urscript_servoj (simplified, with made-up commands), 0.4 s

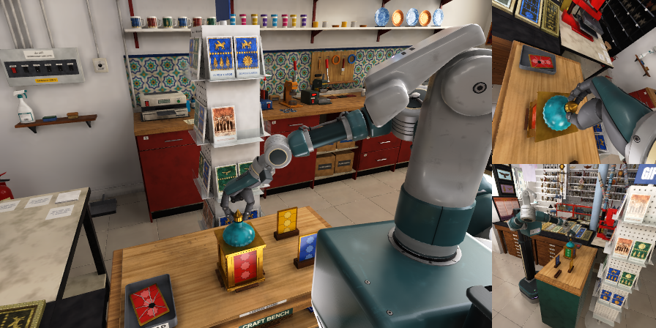R joints 119 11 -115 97 113 -33 7, 482 181 1025, 0 1 -100, 33 94 0, 20, tips 14 29 124, 24 64 125, 6 64 125, -10 41 57, -22 41 51. Torso joints 669. Base. Camera -198 266 1482, 91 -15 -40, -17 -99 -2
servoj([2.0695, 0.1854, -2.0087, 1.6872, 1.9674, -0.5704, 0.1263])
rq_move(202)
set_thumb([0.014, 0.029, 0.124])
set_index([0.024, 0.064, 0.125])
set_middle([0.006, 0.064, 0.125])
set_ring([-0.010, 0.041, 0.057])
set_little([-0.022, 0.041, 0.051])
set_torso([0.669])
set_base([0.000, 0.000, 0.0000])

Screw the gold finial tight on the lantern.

servoj([2.4187, -0.0698, -2.2992, 1.8050, 1.6750, -0.4158, 1.2031])
rq_move(242)
set_thumb([0.018, 0.048, 0.118])
set_index([0.023, 0.054, 0.122])
set_middle([0.006, 0.054, 0.121])
set_ring([-0.010, 0.043, 0.056])
set_little([-0.022, 0.042, 0.051])
set_base([0.000, 0.000, 0.0003])
